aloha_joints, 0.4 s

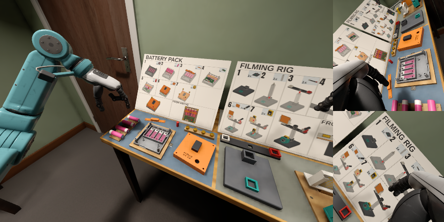R joints 97 63 -30 113 75 -109 36, 535 -353 192, 0 0 -100, 100 0 0, 96, tips 15 -12 123, 21 106 124, 4 106 125. L joints 87 48 -25 95 94 -104 -25, 561 276 133, 0 0 -100, -40 92 0, 53, tips 15 -1 125, 15 -93 126, 6 -44 74. Torso joints 98. Base. Head 12 36. Camera 257 17 362, 80 16 -58, 20 -98 0
[1.513, 0.829, -0.433, 1.664, 1.635, -1.820, -0.429, 0.55, 0.015, -0.001, 0.125, 0.015, -0.093, 0.126, 0.006, -0.044, 0.074, 1.689, 1.098, -0.525, 1.973, 1.307, -1.899, 0.631, 1.00, 0.015, -0.012, 0.123, 0.021, 0.106, 0.124, 0.004, 0.106, 0.125, 0.098, 0.000, 0.000, 0.000, 0.201, 0.621]

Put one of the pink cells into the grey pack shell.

[1.514, 0.842, -0.478, 1.631, 1.680, -1.802, -0.526, 0.55, 0.015, -0.001, 0.125, 0.015, -0.093, 0.126, 0.006, -0.044, 0.074, 1.689, 1.097, -0.527, 1.971, 1.306, -1.900, 0.630, 1.00, 0.015, -0.012, 0.123, 0.021, 0.106, 0.124, 0.004, 0.106, 0.125, 0.098, 0.000, 0.000, 0.000, 0.203, 0.621]
